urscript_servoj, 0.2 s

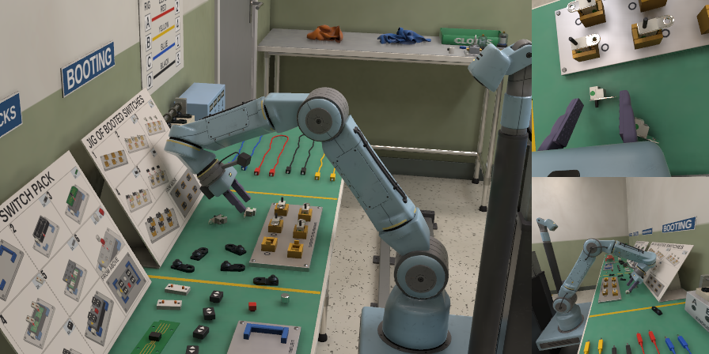R joints 3 30 -3 84 -55 137 -58, 478 -48 38, -67 0 -75, 0 100 0, 56. Torso joints 236. Base. Camera 195 1543 730, 13 -92 -36, -99 -15 2
servoj([0.0595, 0.5267, -0.0442, 1.4683, -0.9524, 2.3901, -1.0078])
rq_move(57)
set_torso([0.236])
set_base([0.000, 0.000, 0.0000])

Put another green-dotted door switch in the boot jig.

servoj([0.0622, 0.5292, -0.0460, 1.4720, -0.9435, 2.3788, -1.0001])
